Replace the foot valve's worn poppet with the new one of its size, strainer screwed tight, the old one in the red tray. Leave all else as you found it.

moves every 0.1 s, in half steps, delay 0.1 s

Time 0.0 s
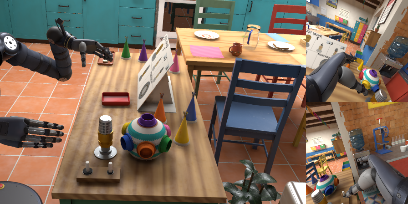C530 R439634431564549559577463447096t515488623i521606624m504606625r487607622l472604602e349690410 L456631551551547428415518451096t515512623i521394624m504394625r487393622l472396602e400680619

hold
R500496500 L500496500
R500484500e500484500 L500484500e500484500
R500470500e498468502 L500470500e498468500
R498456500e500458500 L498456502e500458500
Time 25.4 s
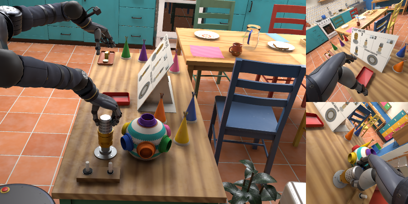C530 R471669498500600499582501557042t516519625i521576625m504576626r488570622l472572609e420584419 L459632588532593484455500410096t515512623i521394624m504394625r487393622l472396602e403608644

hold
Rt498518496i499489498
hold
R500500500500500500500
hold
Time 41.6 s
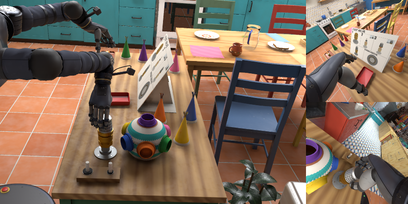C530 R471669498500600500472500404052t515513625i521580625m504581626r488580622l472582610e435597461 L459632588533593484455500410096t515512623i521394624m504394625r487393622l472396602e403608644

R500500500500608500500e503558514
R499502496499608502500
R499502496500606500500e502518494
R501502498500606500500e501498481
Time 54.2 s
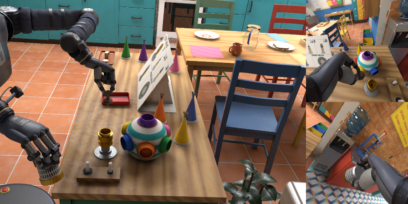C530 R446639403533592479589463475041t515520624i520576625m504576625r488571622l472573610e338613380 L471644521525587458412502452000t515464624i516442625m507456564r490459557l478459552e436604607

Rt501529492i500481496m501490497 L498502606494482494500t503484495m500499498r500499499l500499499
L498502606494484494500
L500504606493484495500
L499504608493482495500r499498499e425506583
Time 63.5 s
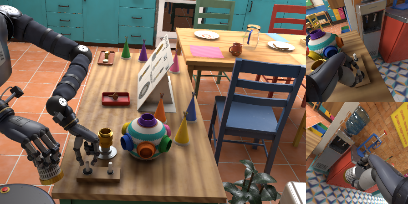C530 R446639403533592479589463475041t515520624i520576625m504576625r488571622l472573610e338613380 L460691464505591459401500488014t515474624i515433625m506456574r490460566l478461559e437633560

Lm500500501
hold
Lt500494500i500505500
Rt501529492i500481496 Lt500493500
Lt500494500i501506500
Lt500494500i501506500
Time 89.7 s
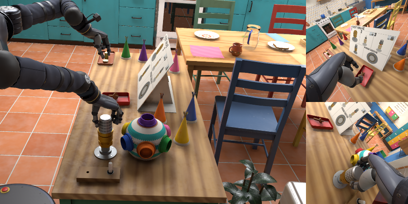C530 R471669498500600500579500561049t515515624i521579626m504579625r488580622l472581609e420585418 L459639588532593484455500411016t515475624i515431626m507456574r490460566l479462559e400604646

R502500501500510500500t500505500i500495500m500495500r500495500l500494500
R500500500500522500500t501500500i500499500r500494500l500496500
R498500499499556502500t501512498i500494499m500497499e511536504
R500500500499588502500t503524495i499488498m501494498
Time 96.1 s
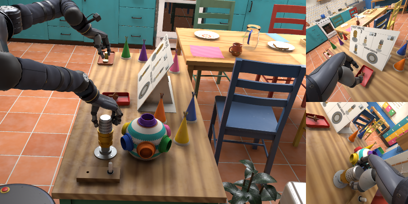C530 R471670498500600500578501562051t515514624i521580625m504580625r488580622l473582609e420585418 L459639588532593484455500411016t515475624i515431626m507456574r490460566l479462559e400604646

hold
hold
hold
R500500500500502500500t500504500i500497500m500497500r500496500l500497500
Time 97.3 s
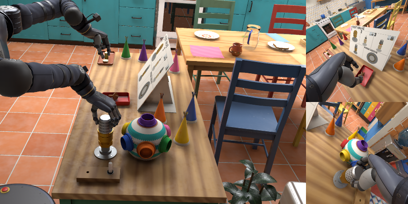C530 R471670498499600501597501474041t515519624i521576625m504575625r488571622l473574609e427593428 L459639588532593484455500411016t515475624i515431626m507456574r490460566l479462559e400603646

R502500501498612499500t503528492
R503500499498610499500t503526493i499483497m501491498e527510595
R503500499497610501500t503524494i499485497
R503500499497610501500t503522495i499486498m500492499e515520582
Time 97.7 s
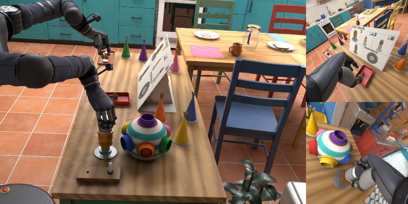C530 R471670498500600501545501411041t515519624i521576626m504575625r488569622l473571609e433597446 L459639588532593484455500411016t515475624i515431626m507456574r490460566l479462559e400604646

R501500498497610501500t503520496i499488498m500493499e509508576
R501500498499610502500t502519496e504498570
R501500498500610500500t502517496i500489498m501494498e502504558
R500500500500610500500t502516497i500490498e502542535
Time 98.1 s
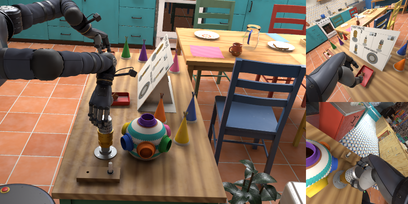C530 R471670498500600500474500403041t515519624i521576626m504575626r488569622l473571609e435598461 L459639588532593484455500411016t515475624i515431626m507456574r490460566l479462559e400603646

R500498500500610500500t502516497m500495498
R499500497500610500500t502518497i499489498m500494498
R498500499500608500500t502520496i499488498m500493498
R498498499500608500500
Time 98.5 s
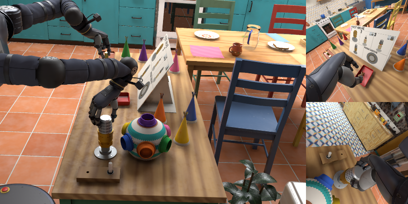C530 R471670498500600500411500454041t515519624i521576626m504575625r488569622l473571609e435608463 L459639588532593484455500411016t515475624i515431626m507456574r490460566l479462559e400603646

R498500499500610500500e500510453
R498500499500610500500
R498498499500608500500
R498500499503608499500
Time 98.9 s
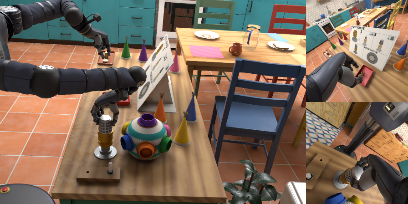C530 R471670498500600499410500544041t515519624i521576626m504575625r488569622l473571609e434610449 L459639588532593484455500411016t515475624i515431626m507456574r490460566l479462559e400604646

R498498499503604499500
R498498499502568501500e478510426
R499498502502526501500
hold
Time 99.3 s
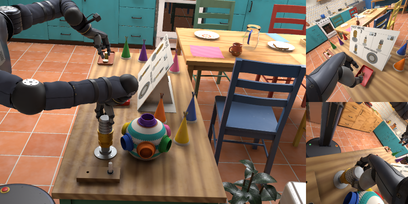C530 R471670498499600500436500577041t514519624i521576626m504575625r488569622l473571609e430611434 L459639588532593484455500411016t515475624i515431626m507456574r490460566l479462559e400604646

Rt502514498i499491499m501495499
Rt501512498i499493499m500496499
Rt500505500i500497500m500499500
R498498499501498498500t499500500i500501500m500501500r500501500l500501500
R500498500501496498500t500499500i500502500m500502500r500502500l500502500
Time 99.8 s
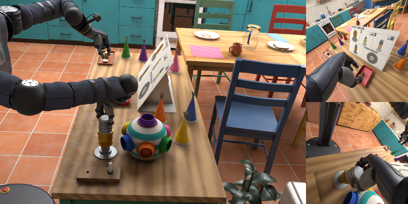C530 R471670498499600500436500577043t515517625i521576626m504575626r488569622l473571609e430611433 L459639588532593484455500411016t515475624i515431626m507456574r490460566l479462559e400604646

R500500500500492500500t500498500i500503500m500503500r500504500l500504500
R500500500500476500500t500496500i500504500m500504500r500505500l500505500
R500500500500454500500i500502500
R499502502500428500500r500508500l500507500
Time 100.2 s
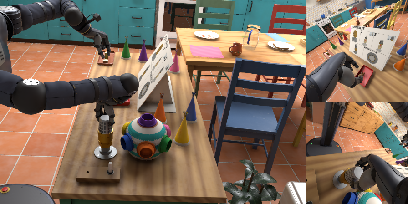C530 R471670498500600500422500562051t515514625i521580626m504579626r488574622l473576609e431611439 L459639588532593484455500411016t515475624i515431626m507456574r490460566l479462559e400604646

R499502502498406499500t500500499l500506500
R499500502498396499500t500501500
R499498502500394500500
R500498500500394500500e502476565
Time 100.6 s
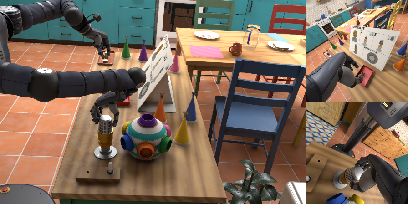C530 R471670498500600501400500502051t515514624i521580626m504580626r488581622l473582609e435610458 L459639588532593484455500411016t515475624i515431626m507456574r490460566l479462559e400604646

R501498498498394499500
R499498497498394499500
R498500499498394499500e501488498 Le502500501
R500500500498394499500
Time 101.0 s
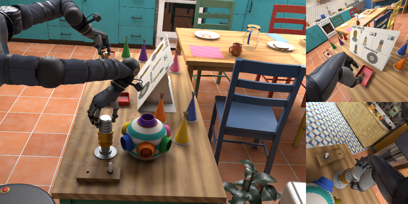C530 R471670498500600500429500429051t515514625i521580626m504580626r488581622l473582609e435605463 L459639588532593484455500411016t515475624i515431626m507456574r490460566l479462559e400604646

R500500500500394500500e501482473
R500498500500394500500
R500500500500396500500
R500500500500396500500
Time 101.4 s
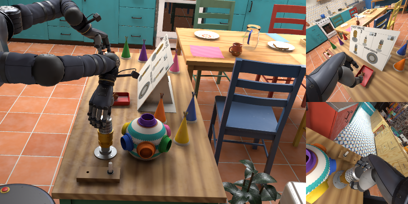C530 R471670498500600500503500400051t515514625i521580626m504580626r488581622l473582609e434599455 L459639588532593484455500411016t515475624i515431626m507456574r490460566l479462559e400604646

R500500500500396500500
R498500499500396500500
R499500497500396500500
R499498497502396501500
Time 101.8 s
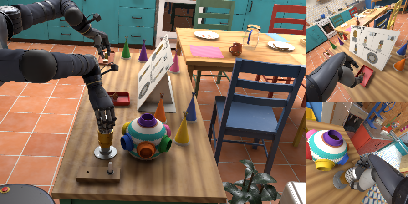C530 R471670498500600499580500441051t515514625i521580626m504580626r488581622l473582609e431592441 L459639588532593484455500411016t515475624i515431626m507456574r490460566l479462559e400604646

R498498499502394501500
R500500500502394501500
R501500498502396501500e462486422
R501498498502406501500
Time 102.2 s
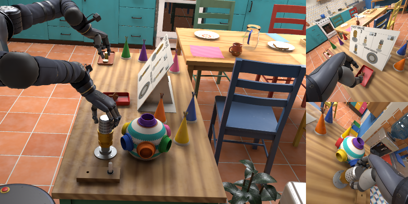C530 R471670498499600499600501507051t515514625i521580626m504580626r488581622l473582609e424588423 L459639588532593484455500411016t515475624i515431626m507456574r490460566l479462559e400604646

R500500500502414501500
R503500499502432501500
R505498498503466499500
R504498499
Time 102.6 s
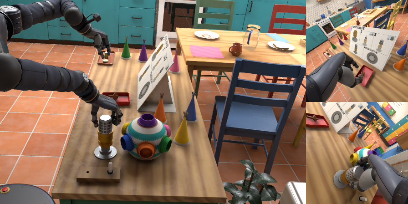C530 R471670498500600499579500561051t515514625i521580626m504580626r488581622l473582609e420585418 L459639588532593484455500411016t515475624i515431626m507456574r490460566l479462559e400604646

hold
hold
Rt500505500i500494500m500494500r500495500l500495500
R500500500500504500500
R500500500500510500500t500505500i500494500m500494500r500495500l500495500
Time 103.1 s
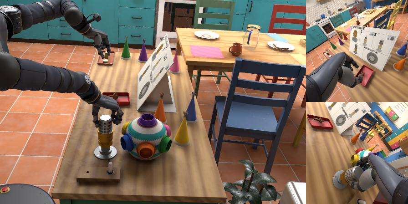C530 R471670498500600500580500561045t515516625i521576626m504576626r488577622l473578609e420586418 L459639588532593484455500411016t515475624i515431626m507456574r490460566l479462559e400604646

R500500500500522500500t501506499i500496499m500499499r500493500l500494500
R500502500499556502500t502518497i499490498m500496499e512530509
R500502500499588502500t503529493i499485497m500493498
R500500500500604500500t504529492i499484496
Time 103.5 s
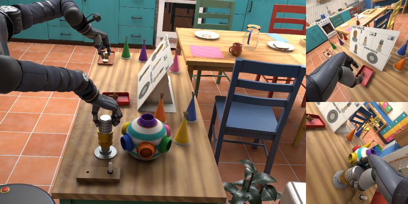C530 R471670498499600500597501525041t514518624i521576626m504575625r488570622l473572609e423591420 L459639588532593484455500411016t515475624i515431626m507456574r490460566l479462559e400604646

R502500501498610499500i499482496m501491498r500498500l500498500
R502500501498610499500t503526493i499483496
R502500501498610499500t503524494i499484497m501492498
R502500501498610499500t503522495i499486497m500493498e528518593
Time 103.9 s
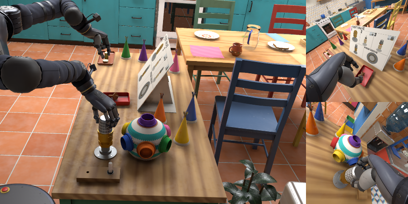C530 R471670498500600501589501455041t514519624i521575625m504574625r488569622l472571609e431595437 L459639588532593484455500411016t515475624i515431626m507456574r490460566l479462559e400604646

R502500501497610501500t503521496i499487498
R500500500499612502500t503519496m500494499e514522578
R501500498499612502500t503518496i500488498e510508578
R501500498497610501500t503517497m501495499e504496572
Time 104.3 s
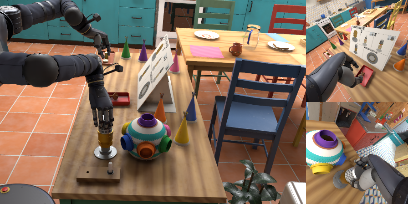C530 R471670498500600501526501403041t515518624i521576626m503574625r488568622l472571609e434598454 L459639588532593484455500411016t515475624i515431626m507456574r490460566l479462559e400604646

R500500500498608499500i500489498e502508558
R502500501500610500500i499489498e501544532
R500500500502610501500t502517497
R501500498500610500500m500494498
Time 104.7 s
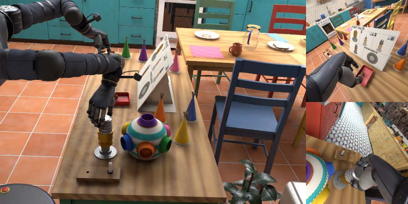C530 R471670498500600500445500416042t515519624i522576626m504575626r488568622l472571609e435605463 L459639588532593484455500411016t515475624i515431626m507456574r490460566l479462559e400604646

R501500498500610500500
R498500499500608500500e500516477
R499500497500608500500
R501500498500610500500t502518497i499488498
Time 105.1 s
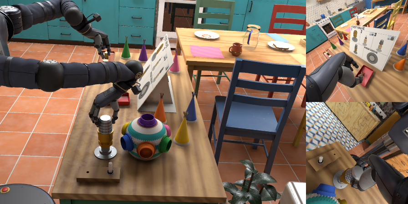C530 R471670498500600499401500484041t515518624i521576626m504574625r488568622l472571609e435609459 L459639588532593484455500411016t515475624i515431626m507456574r490460566l479462559e400604646

R498500499501610498500
R498500499503610499500
R498500499503604499500
R500500500502568501500
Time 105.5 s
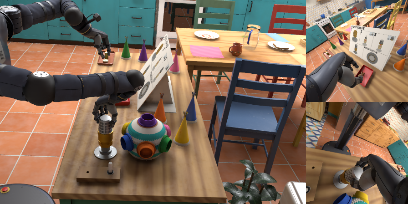C530 R471670498500600499427501569041t515518625i521575626m504574625r488568622l472571609e431611437 L459639588532593484455500411016t515475624i515431626m507456574r490460566l479462559e400604646

hold
hold
R499500502501500498500
R498500499
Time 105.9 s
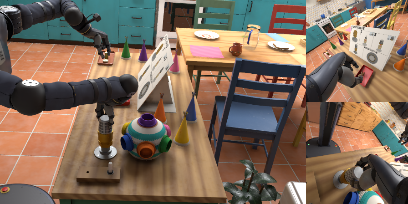C530 R471670498499600500435500576041t515518625i521575626m504574625r488568622l472571609e430611434 L459639588532593484455500411016t515475624i515431626m507456574r490460566l479462559e400604646

hold
Rt502515497i500491498m500496499
Rt501505500i500496500m500498500
Rt500499500i500501500m500501500r500501500l500501500
R500500500500496500500t500498500i500502500m500502500r500502500l500502500
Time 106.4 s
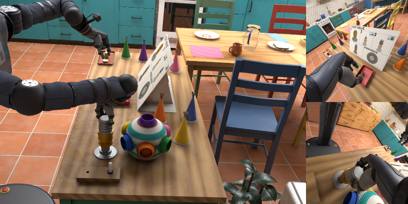C530 R471670498500600500435500576044t515516625i521577626m503575625r488569622l472571609e430611433 L459639588532593484455500411016t515475624i515431626m507456574r490460566l479462559e400604646

R500500500500490500500t500497500i500503500m500503500r500504500l500504500
R500500500500474500500t500496500i500504500m500504500r500505500l500505500
R500500500500456500500t500497500i500503500r500510500l500510500
R499500502500430500500t500499500i500501500l500507500
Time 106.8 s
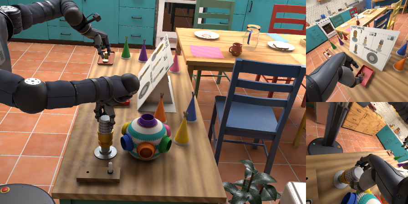C530 R471670498500600500422500562052t515513625i521580626m503579625r488575622l472578609e431611439 L459639588532593484455500411016t515475624i515431626m507456574r490460566l479462559e400604646

R499500502500406500500l500505500
R499500502500396500500t500501500
R499498502498394499500
R500498500498394499500
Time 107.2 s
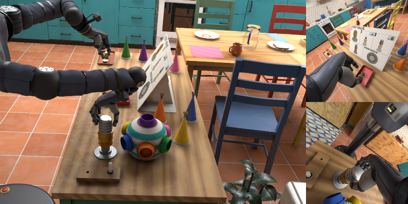C530 R471670498500600501400500492051t515513625i521580626m503579625r488580622l472583609e435610458 L459639588532593484455500411016t515475624i515431626m507456574r490460566l479462559e400604646

R501498498498394499500e503474546
R498500499498394499500
R500500500500394500500e501484498 Le502500501
R500498500500394500500e500490481 Le502498501
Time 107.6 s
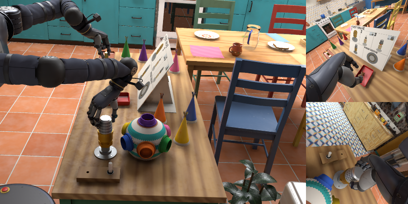C530 R471670498500600500437500422051t515514625i521580626m503579625r488580622l472583609e435605463 L459639588532593484455500411016t515475624i515431626m507456574r490460566l479462559e400604646

R500500500500394500500
R500500500500394500500
R500500500500396500500
R498498499500396500500
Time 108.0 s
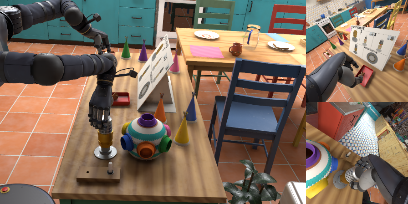C530 R471670498500600500523500403051t515514625i521580626m503580625r488580622l472583609e434599455 L459639588532593484455500411016t515475624i515431626m507456574r490460566l479462559e400604646

R498498499500396500500
R501500498500396500500
R501500498500396500500
R498500499500396500500
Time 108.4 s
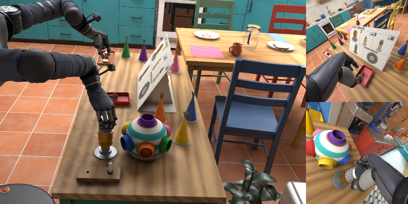C530 R471670498500600499586500449051t515514625i521580626m503580625r488580622l472583609e431592441 L459639588532593484455500411016t515475624i515431626m507456574r490460566l479462559e400604646

R498500499502394501500
R500500500502394501500
R501500498502396501500
R501498498502406501500e468488442
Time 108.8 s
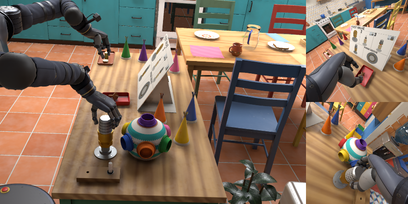C530 R471670498500600499598501517051t515514625i521580626m503580625r488580622l472583609e424589423 L459639588532593484455500411016t515475624i515431626m507456574r490460566l479462559e400604646

R501500498502414501500
R503500499502432501500
R504498499503466499500
hold
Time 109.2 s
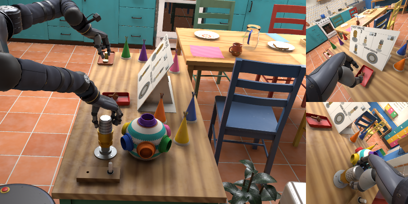C530 R471670498500600499579500562051t515514625i521580626m503580625r488580622l472583609e420586418 L459639588532593484455500411016t515475624i515431626m507456574r490460566l479462559e400604646

R500500500502500501500
R500500500
hold
Rt500507500i500493500m501493500r500493500l500494500
Rt500502500i500497500m501498500
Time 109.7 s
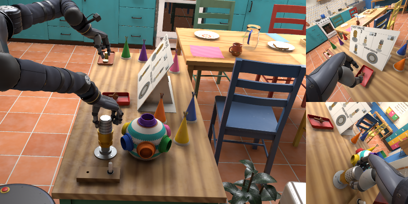C530 R471670498500600500579500562050t515514625i521580626m503579625r488580622l472582609e420586418 L459639588532593484455500411016t515475624i515431626m507456574r490460566l479462559e400604646

Rt501512498i500494499m500497499r500494500l500494500
R500500500500502500500t502522495i499490498m500496499
R500500500500508500500t503532491i499484496m500493498
R502498501500516500500m500493498e502498505
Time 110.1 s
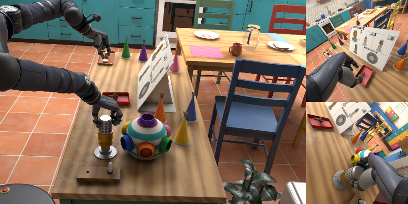C530 R471670498500600500580500560042t515519624i521576625m504576625r488573622l472575609e420586418 L459639588532593484455500411016t515475624i515431626m507456574r490460566l479462559e400604646

R502500501500534500500t503531491i499482496m500490498r500497500l500497500
R501500503500564500500i499481496
R502500501500588500500
R504500501500598500500e533510561
